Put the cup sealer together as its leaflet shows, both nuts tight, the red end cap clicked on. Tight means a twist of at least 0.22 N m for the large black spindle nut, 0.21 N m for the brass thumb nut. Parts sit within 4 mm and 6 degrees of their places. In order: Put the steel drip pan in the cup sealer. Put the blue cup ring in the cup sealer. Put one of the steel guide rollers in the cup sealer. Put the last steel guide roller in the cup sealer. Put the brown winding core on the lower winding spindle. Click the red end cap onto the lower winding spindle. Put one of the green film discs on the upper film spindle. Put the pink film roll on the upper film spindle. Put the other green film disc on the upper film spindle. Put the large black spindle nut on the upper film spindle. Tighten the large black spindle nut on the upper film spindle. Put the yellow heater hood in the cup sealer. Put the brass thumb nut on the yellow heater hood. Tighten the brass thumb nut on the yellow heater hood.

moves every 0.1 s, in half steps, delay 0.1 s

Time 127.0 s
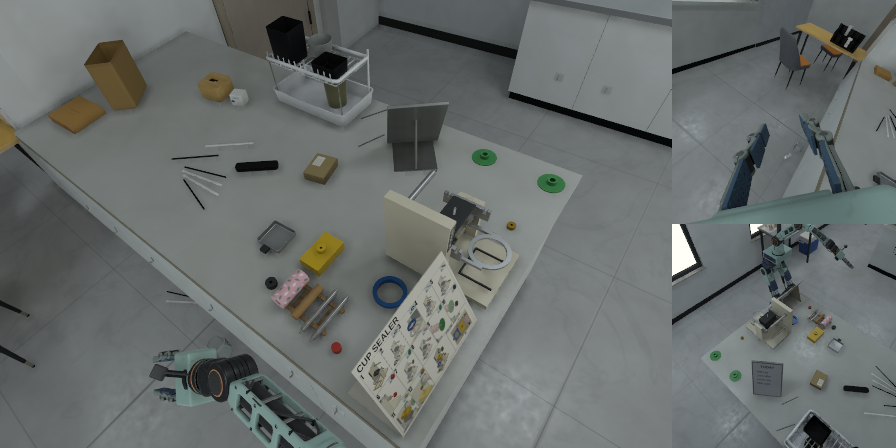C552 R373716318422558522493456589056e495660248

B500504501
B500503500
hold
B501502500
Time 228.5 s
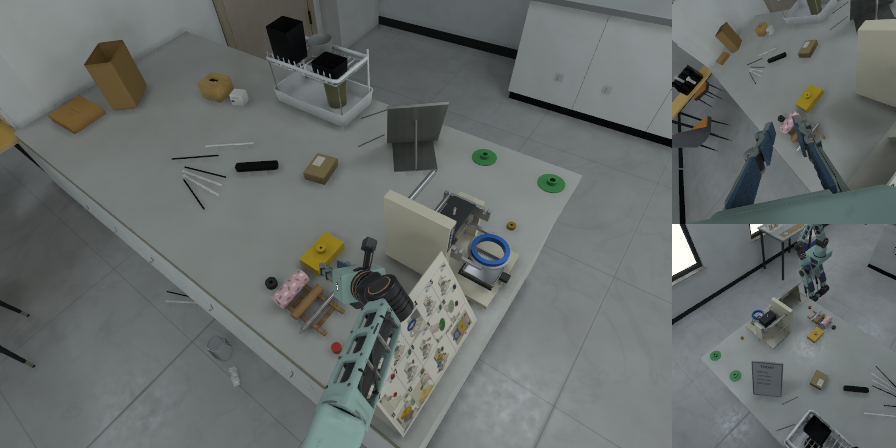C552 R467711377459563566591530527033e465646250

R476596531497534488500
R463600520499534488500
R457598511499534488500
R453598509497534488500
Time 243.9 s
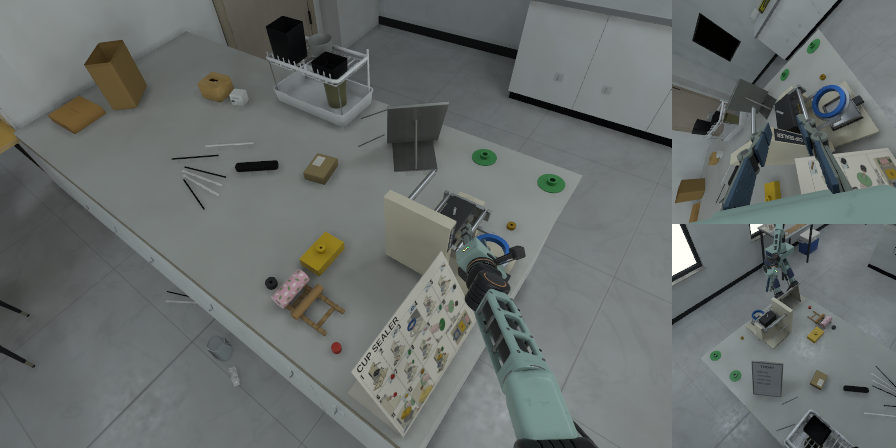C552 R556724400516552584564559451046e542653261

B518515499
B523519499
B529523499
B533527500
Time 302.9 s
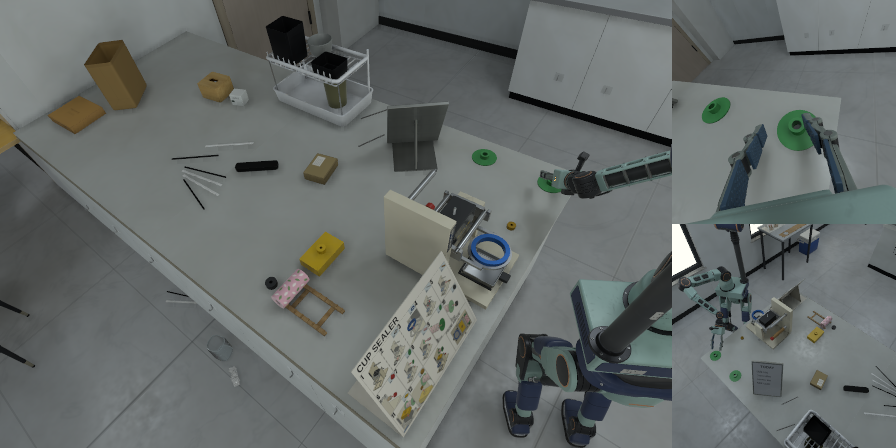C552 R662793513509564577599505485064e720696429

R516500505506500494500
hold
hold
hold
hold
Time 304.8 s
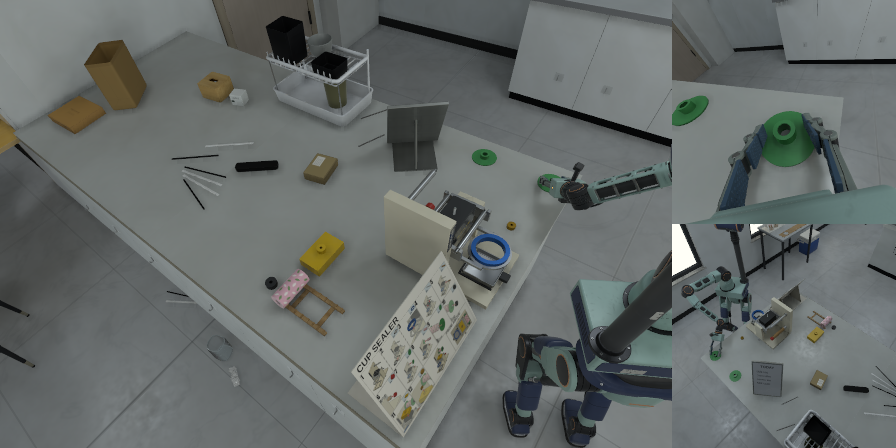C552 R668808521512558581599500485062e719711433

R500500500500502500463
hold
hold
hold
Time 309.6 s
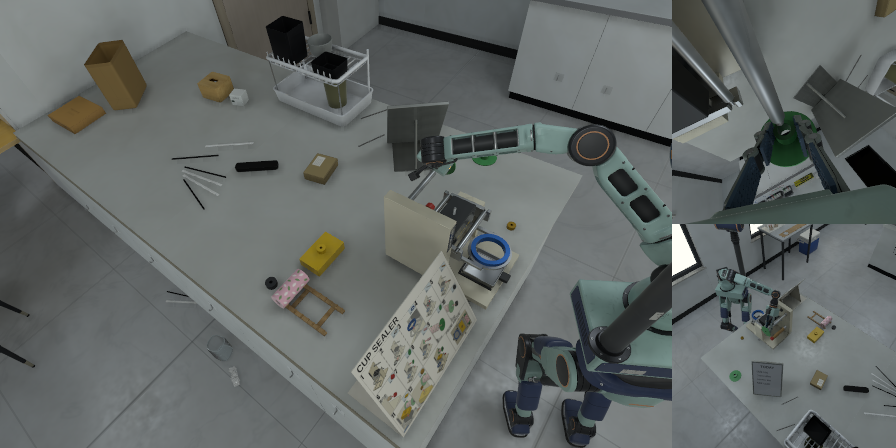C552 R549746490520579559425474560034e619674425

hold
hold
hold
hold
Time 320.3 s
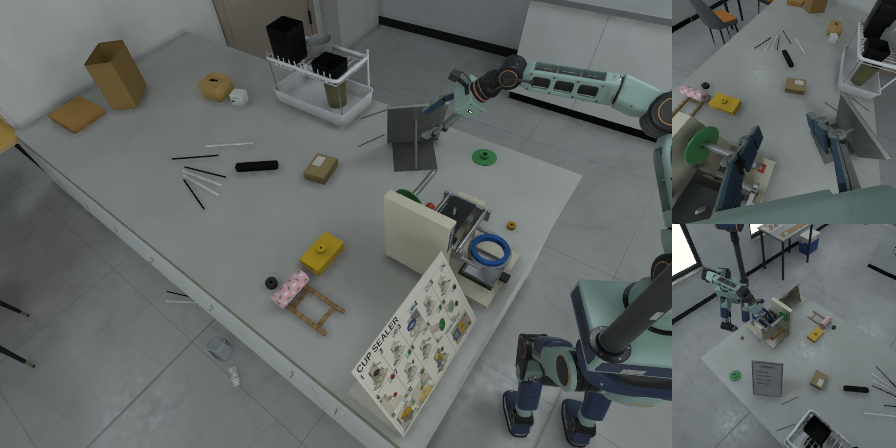C552 R541708501435570530516474595078e660664433

hold
hold
hold
B498500500
B494501498
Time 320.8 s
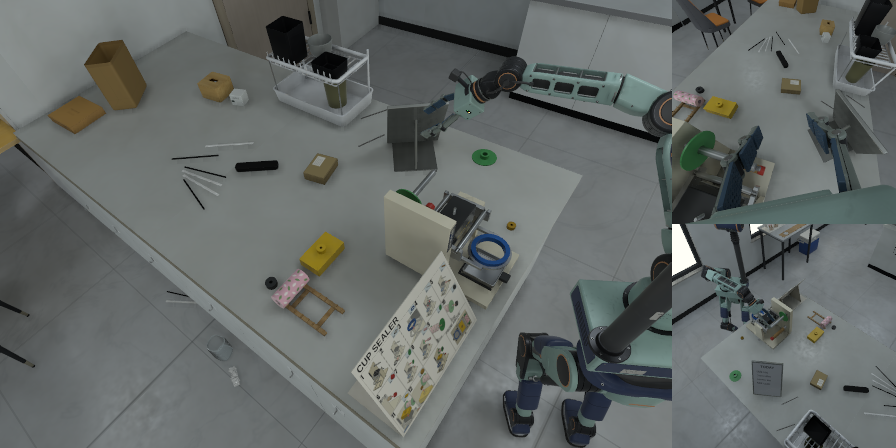C552 R541708502436569532520474595078e660663431

B489503495
B483504493
B477505491
R500498498 B471507489
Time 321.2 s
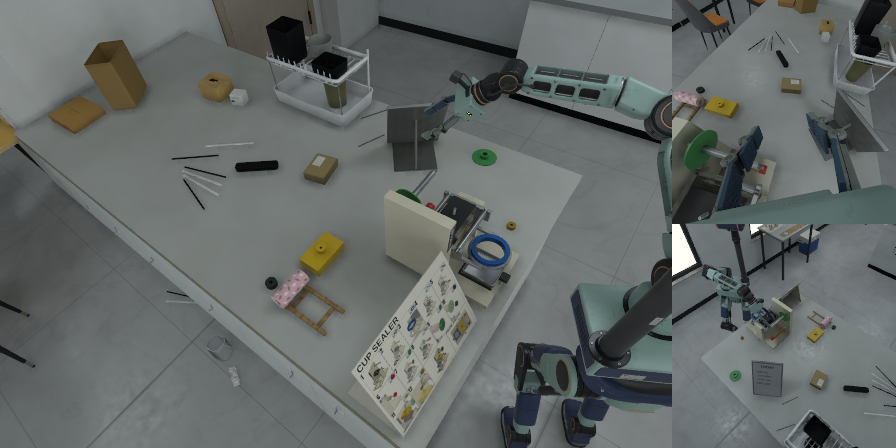C552 R541709500436569533521474594078e659663427

B466508486
B461509484
B456510483
B451511481
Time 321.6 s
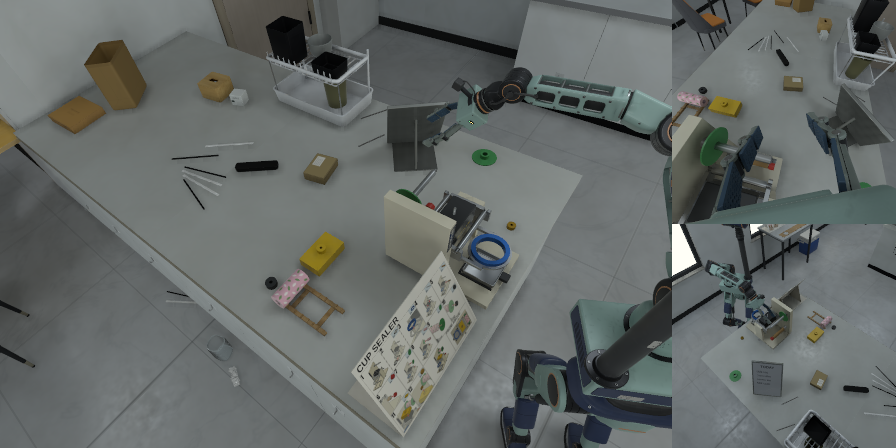C552 R542708490437569536525474593078e657663414

B447513479
B444514477
B441514476
B438515475
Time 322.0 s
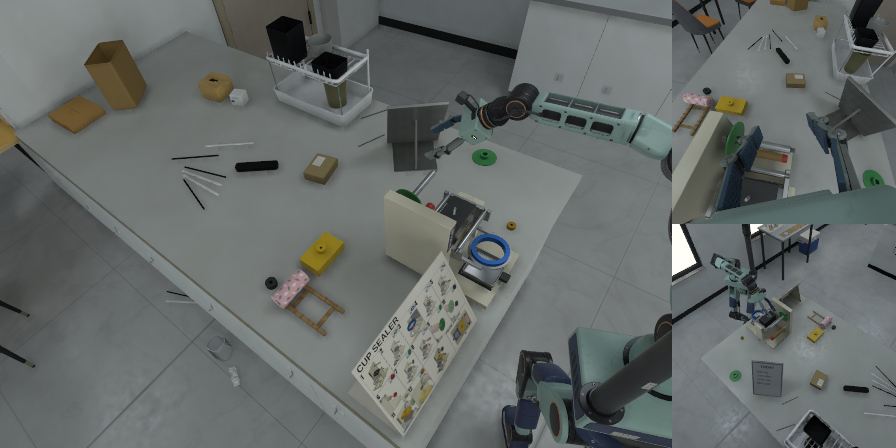C552 R542708476440569540531474592078e651663392

B435516474
B433516474
B431516473
B429517472
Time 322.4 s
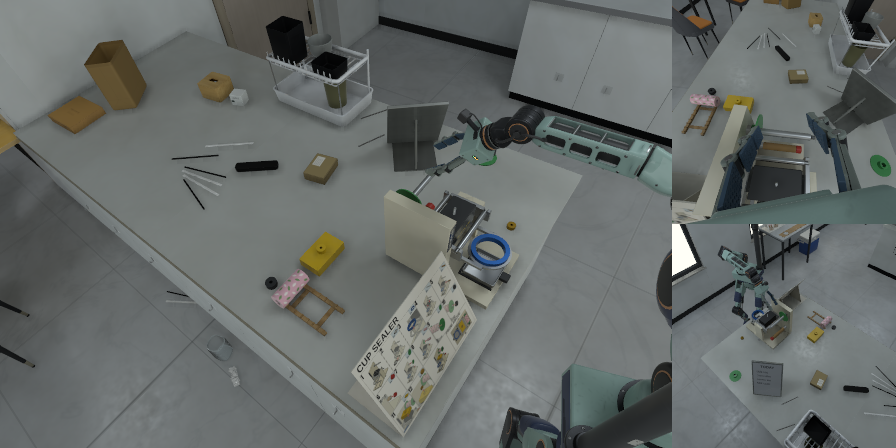C552 R540708458443569544538474589078e643663366

B429518471
B430517472
B430517472
B431517472
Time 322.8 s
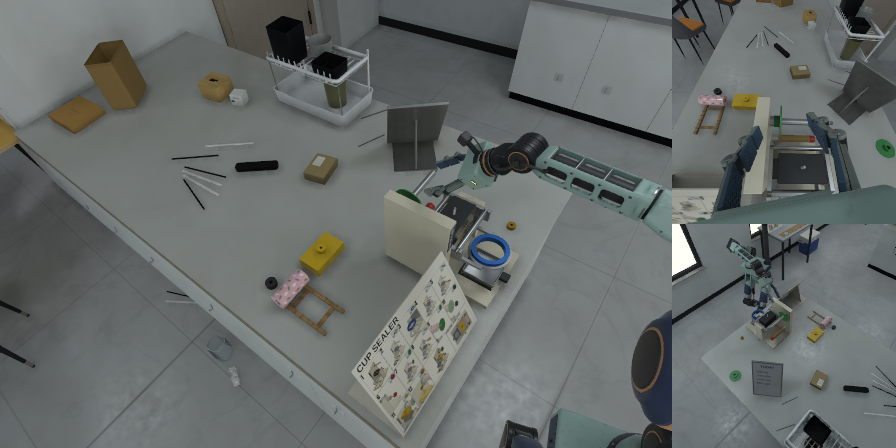C552 R537708439447569549545474585078e632663338

B432517473
B434516474
B436515474
B439514476
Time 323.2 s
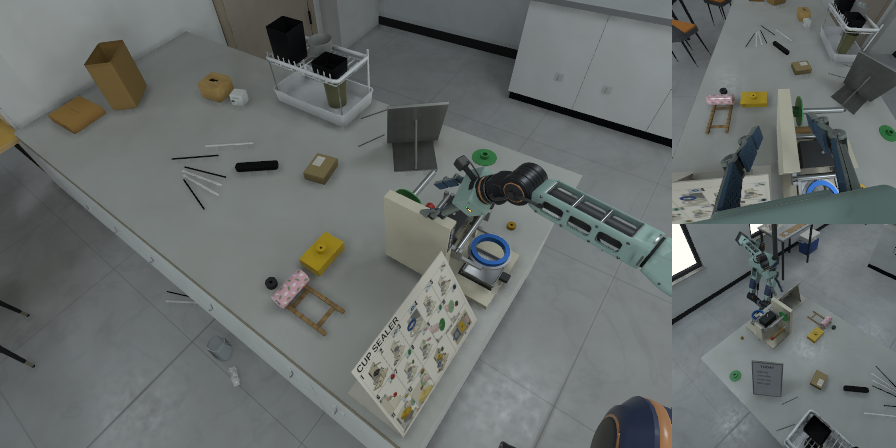C552 R532708420451569553552474581078e618663312

B441514477
B446513478
B450512480
B454511482
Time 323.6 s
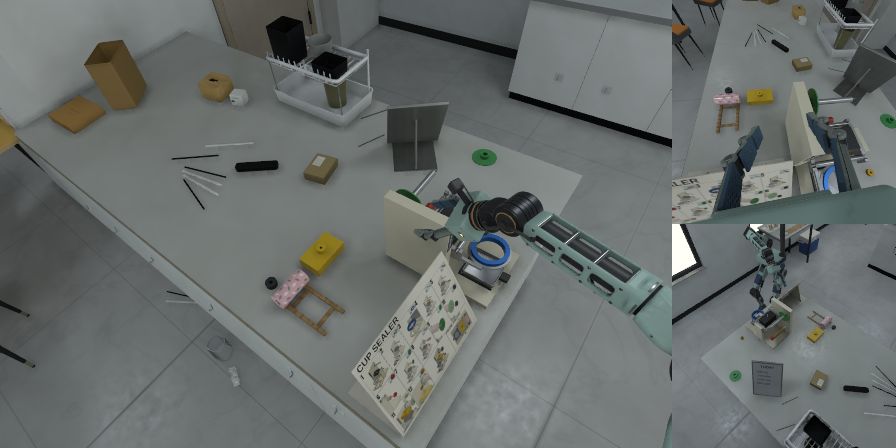C552 R527708405455569557558474577078e605663291

B459510483
B464508485
B469507488
B474506490
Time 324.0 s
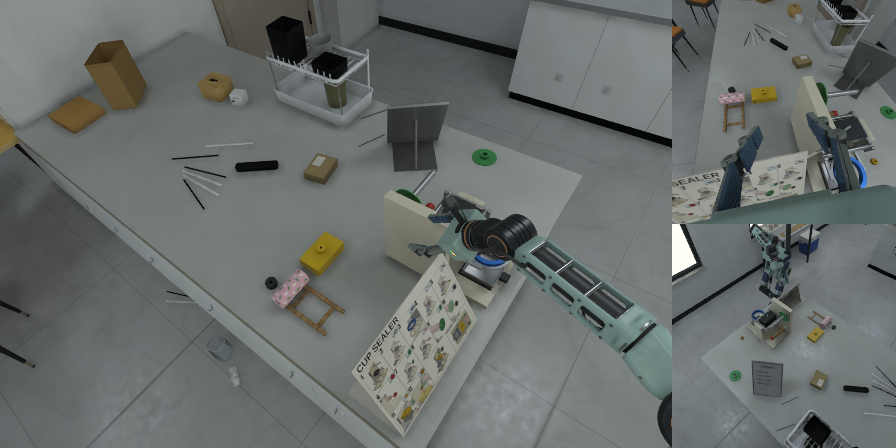C552 R523708394458569559562474574078e595663276

B480505492
B486503494
B492501497
B497501499
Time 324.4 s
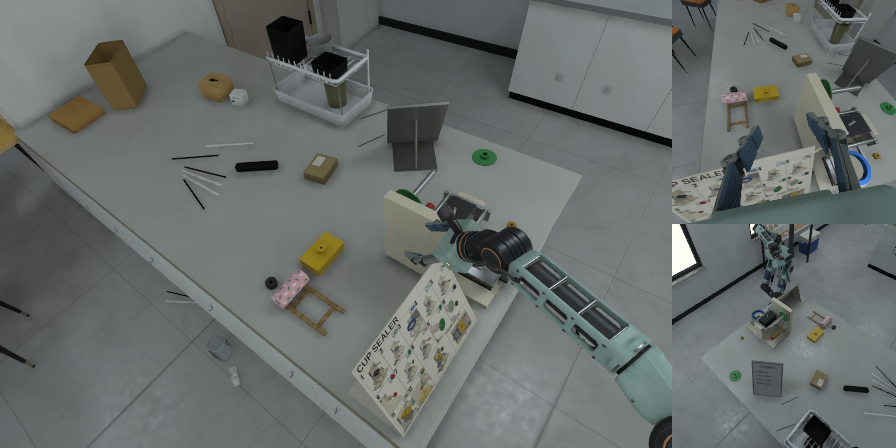C552 R521708389460569560564474572078e590663269

B498502500
B496505500
B493508500
B491511500
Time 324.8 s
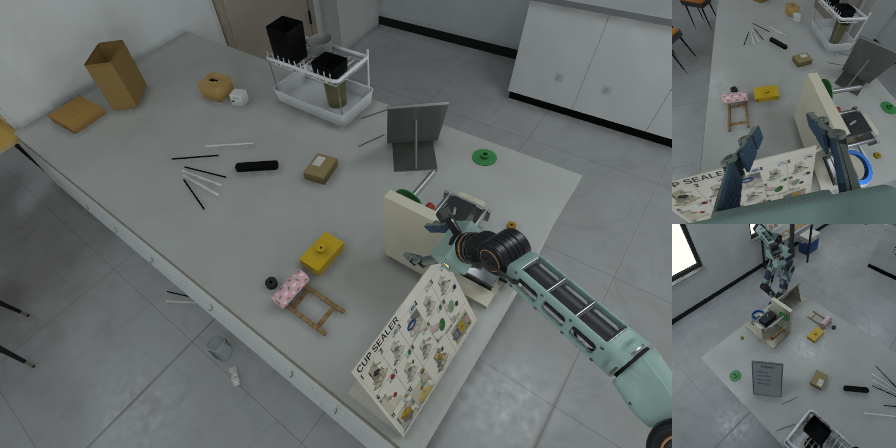C552 R520708389460569560564474572078e588663269

B489514500
B486517500
B484520500
B482523500
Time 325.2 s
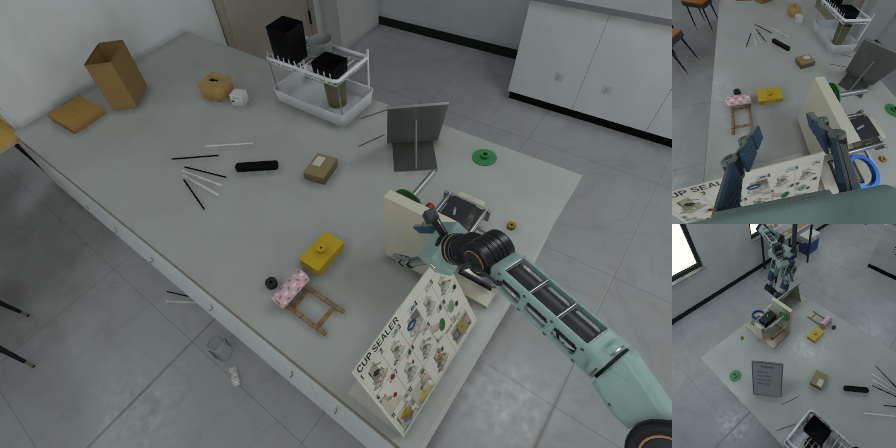C552 R513708389460569560564474572078e581663269

B481525500
B478527500
B477529500
B475531500
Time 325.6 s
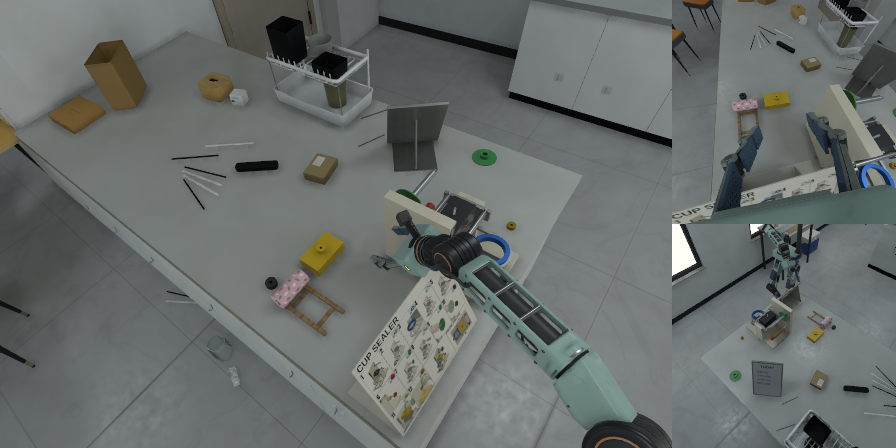C552 R500708389460569560564474572078e567663269

B474533501
B473534501
B471536500
B471537500
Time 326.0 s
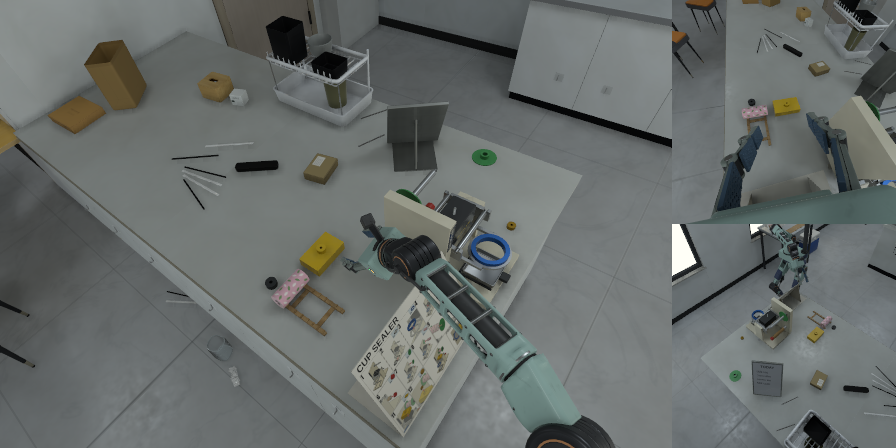C552 R479708388460569560564474573078e548663268

B470538500
B469538500
B469539500
B469539500
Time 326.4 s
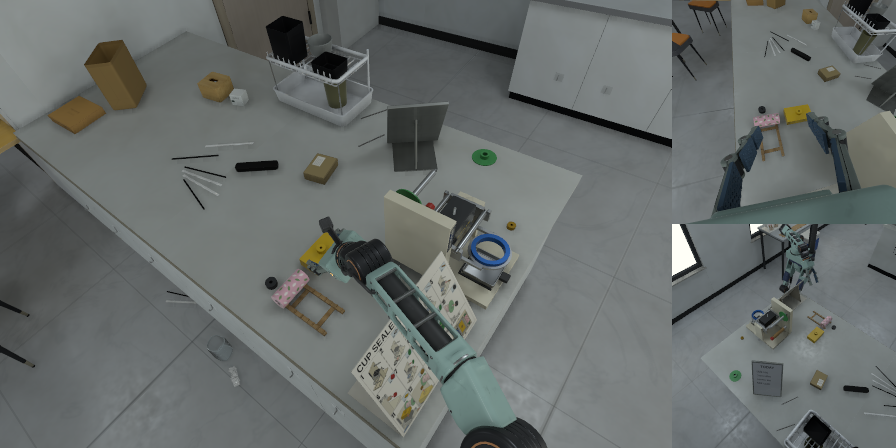C552 R458708388460569560564474573078e527663268

B469539500
B469539500
B470538501
B470537501
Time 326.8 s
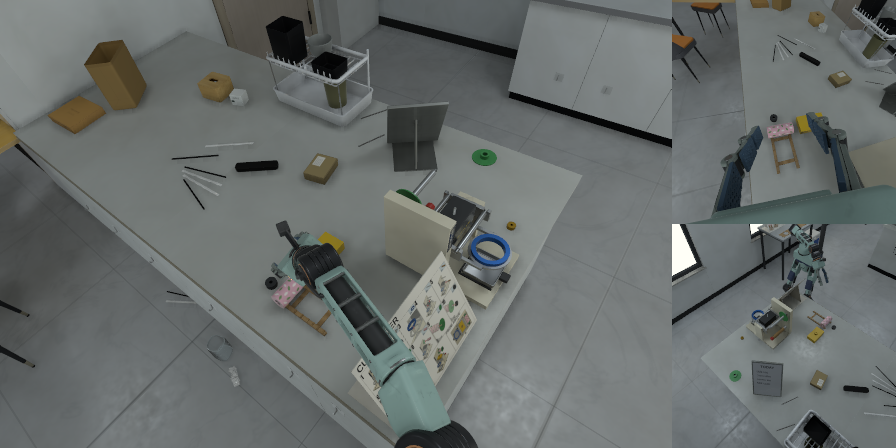C552 R439708388460569560564474573078e505663268

B471536500
B473535500
B474533500
B475532500
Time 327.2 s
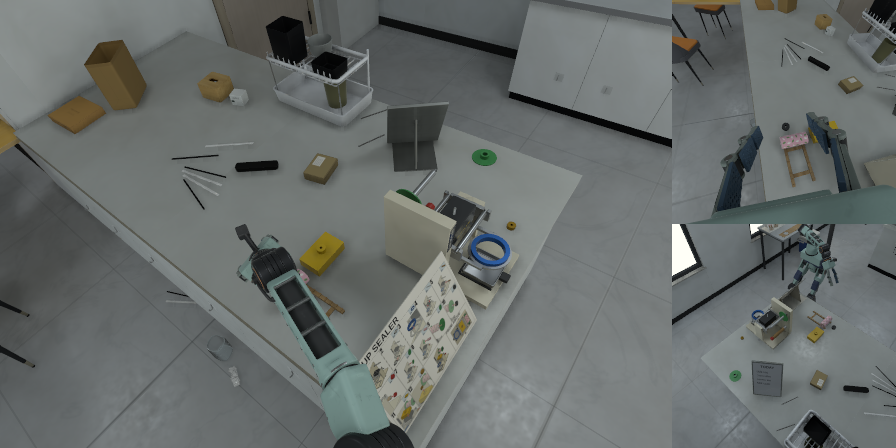C552 R415708387460569560564474573078e484663268

B476530500
B478528500
B480525500
B482523500
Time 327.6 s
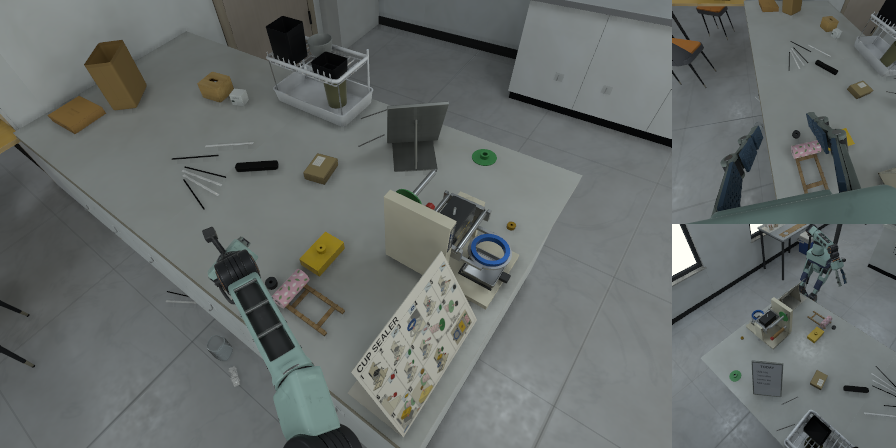C552 R398708387460569560564474573078e467663267

B484520500
B486517501
B488515501
B490512500
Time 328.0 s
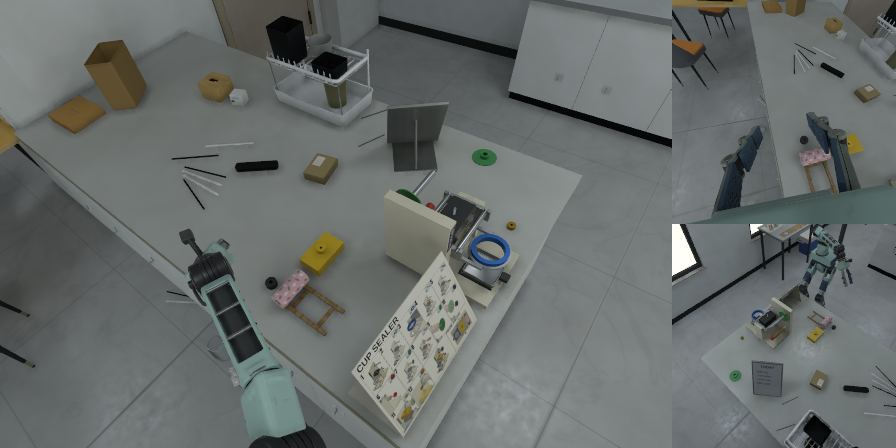C552 R387708387460569560564474573078e456663267

B493509499
B495506500
hold
hold
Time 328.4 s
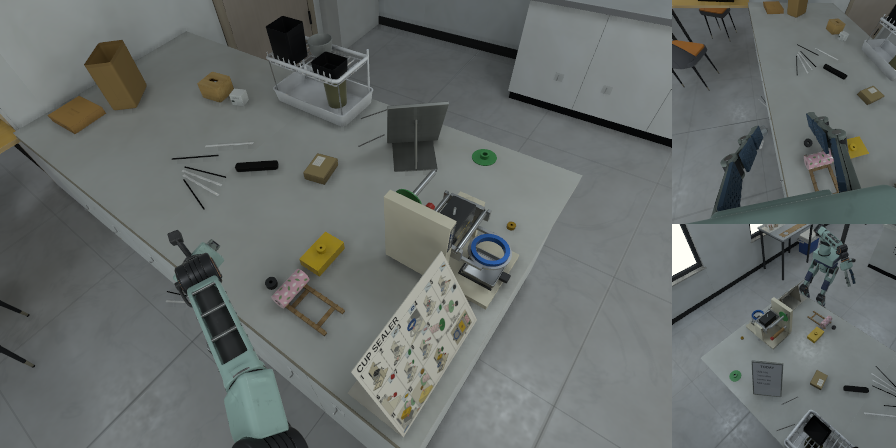C552 R381708387460569560564474573078e450663267

hold
hold
hold
R500508504500510502500
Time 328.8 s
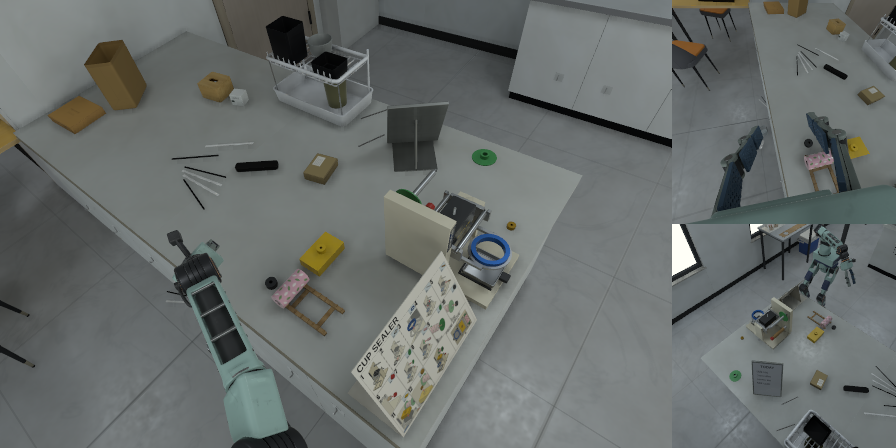C552 R381708387460569560564474573078e450663267

R501520508500520504500
R503532512502526504500
R511542517502532506500
R517554517501536508500
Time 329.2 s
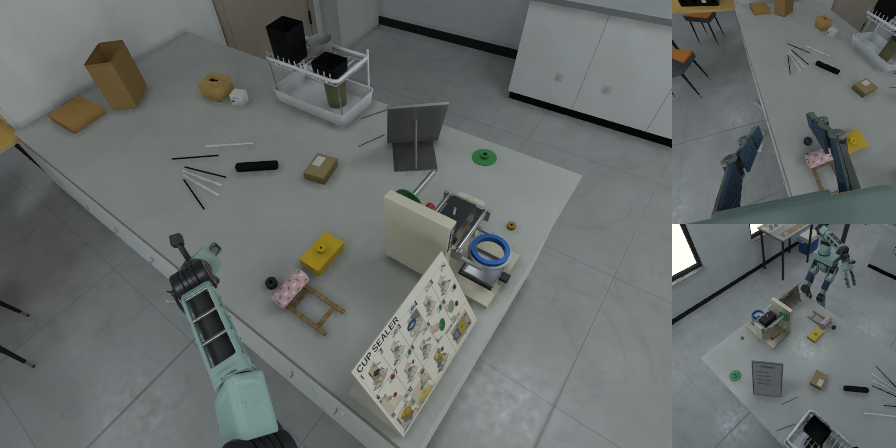C552 R382713388466568565573476564078e447660266

R523562515502536506500
R525572514502536506500
R525580514502536506500
R525586514502536506500
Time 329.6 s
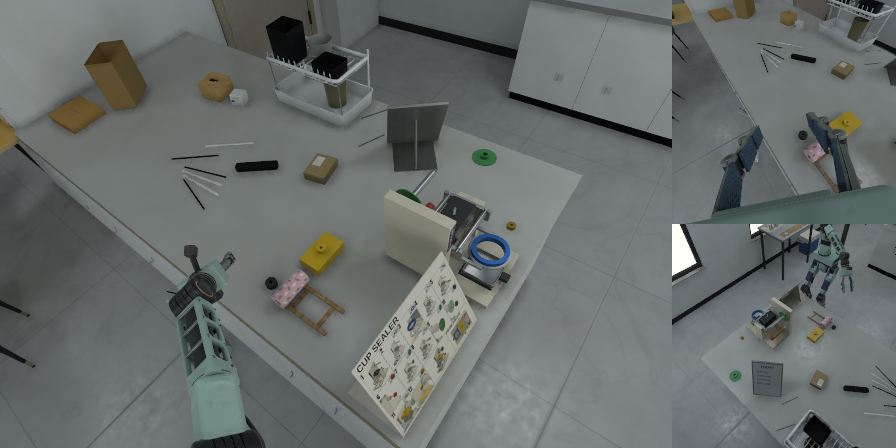C552 R386726392480566572588480542078e436656265

R523584513502536506500
R521582511502538506500e393516517
R519580511502538504500e395526519
R517574511502536504500e410536522
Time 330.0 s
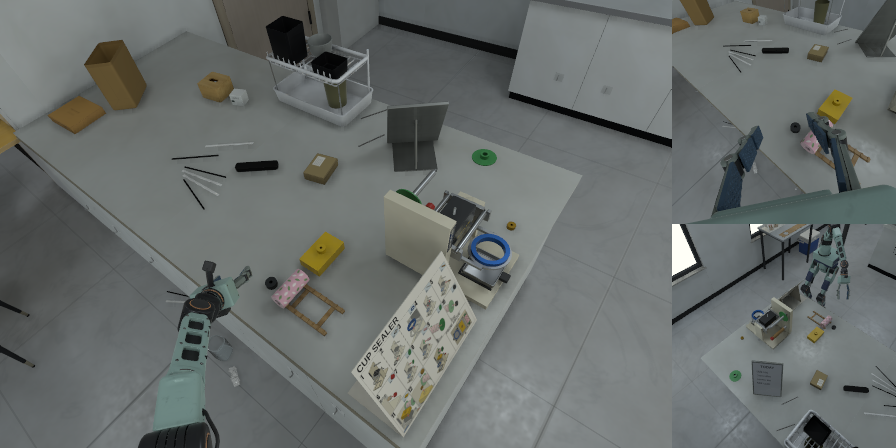C552 R391743394495565575597485520078e417657268

R519572511502536506500e428546526
R517572509502536506500
R515568509502536504500
R516564507502536506500
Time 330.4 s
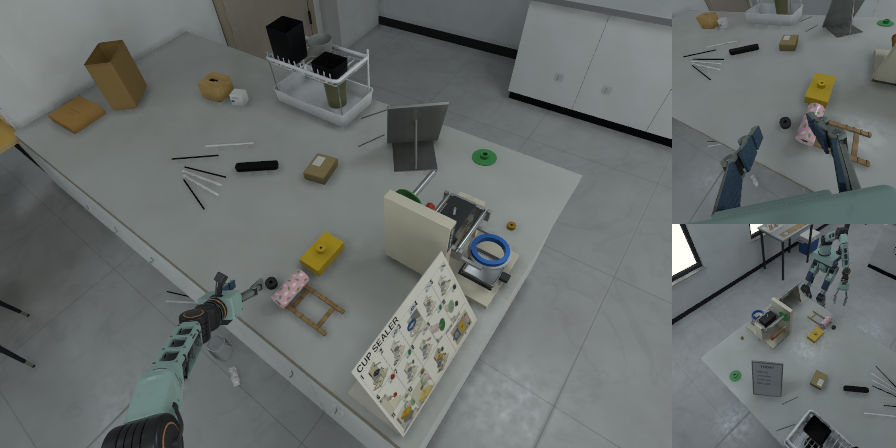C552 R395761397514565575599490490078e401666274

R516562507502536506500
R515556509502536506500
R512554507502536506500
R512550507502534506500
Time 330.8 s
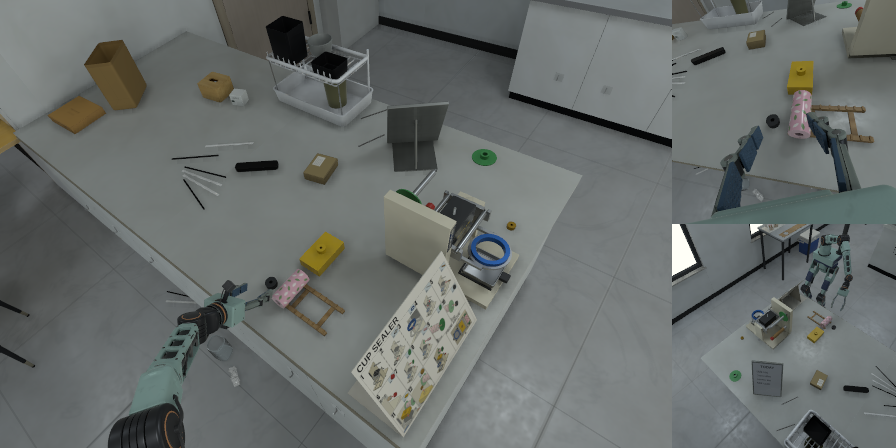C552 R399773399529565570594495466078e396679281

R512546505502532506500
R510536505502524504500
R506524502500516502500
R502512500500508502500
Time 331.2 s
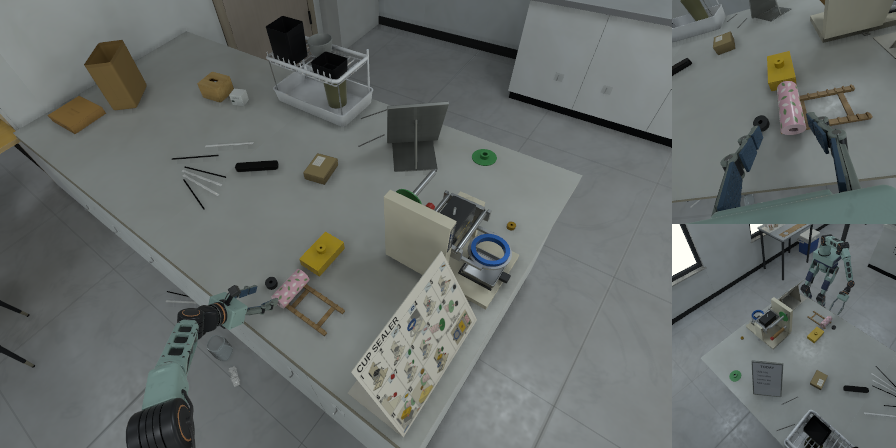C552 R402785400543567561582499442078e393693286

hold
hold
hold
hold
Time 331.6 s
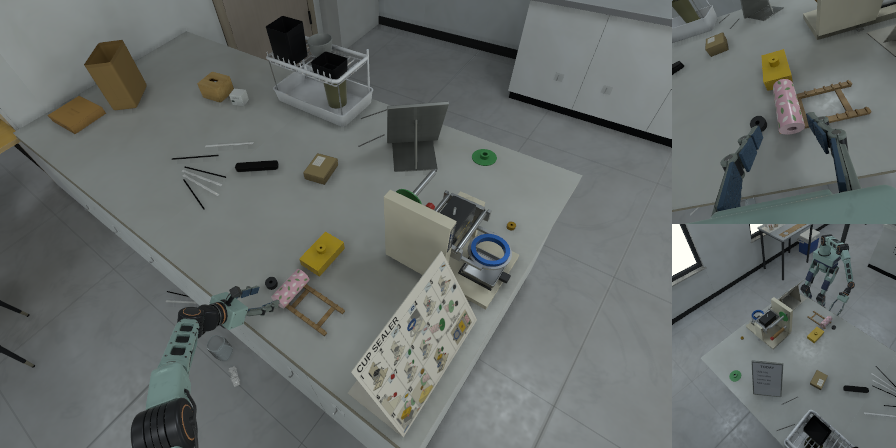C552 R402786400545567559579500439078e393695287

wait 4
R502500500
hold
hold
hold
R517508515500502500500
R534520530500504500500
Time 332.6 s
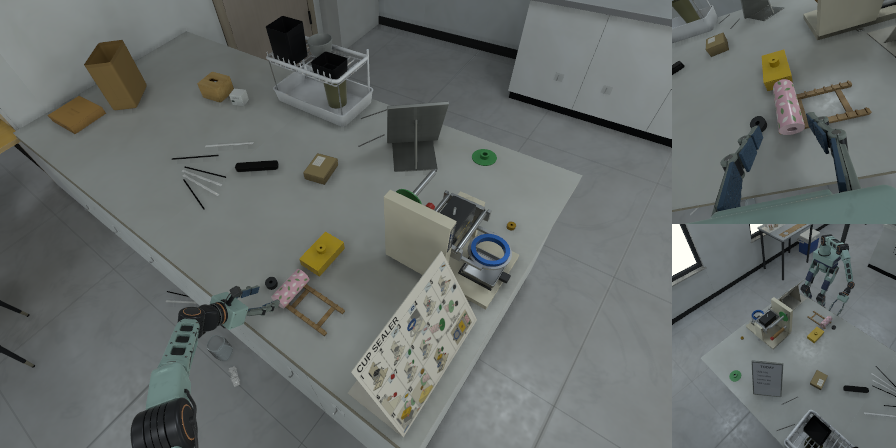C552 R402786401545567559580500439078e393695287

R546536539500504500500
R544544539
R532552530
R519552521502500500500
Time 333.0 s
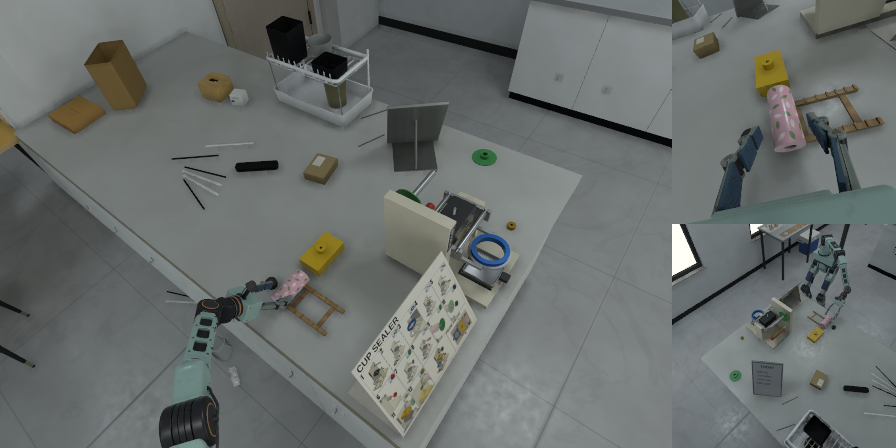C552 R411794409547567557578500437078e399708291

R511544515
R505530510
R502514506
R500504502
